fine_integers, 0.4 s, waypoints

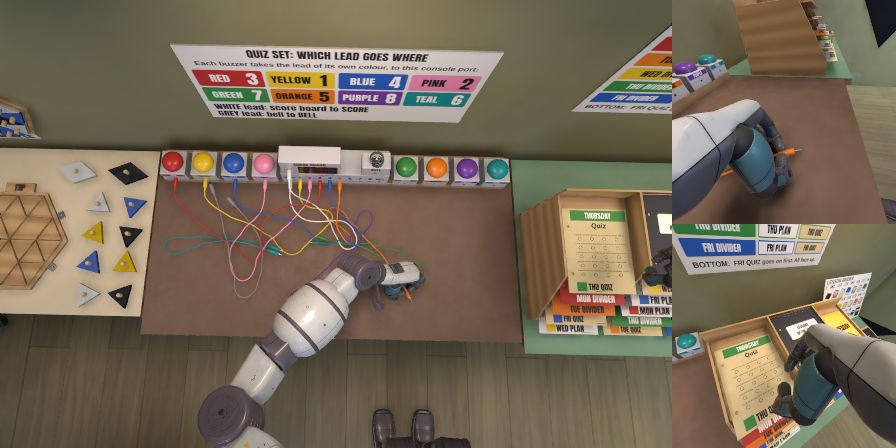R 657 -359 341, -1 35 -94, 64 -72 -28, 10, tips 24 37 133, 26 80 135, 9 54 92. L 611 121 -1, -38 -22 -90, -50 86 0, 0, tips 25 -45 132, 27 -70 134, 9 -56 79. Base. Camera 544 339 1236, 22 0 -98, 2 -100 1
65669,-35854,34089,-26286,-9476,-1592,980,2432,3692,13321,2591,8020,13518,876,5404,9247,61109,12136,-80,7033,-26090,1554,0,2484,-4478,13219,2728,-7002,13441,885,-5578,7870,0,0,0

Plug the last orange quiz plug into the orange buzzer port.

65658,-35863,34106,-26287,-9477,-1594,993,2435,3684,13322,2587,8002,13460,876,5458,9199,61568,12351,3103,7031,-26089,1558,0,2483,-4680,13122,2727,-6804,13343,886,-5601,7877,-12,9,3
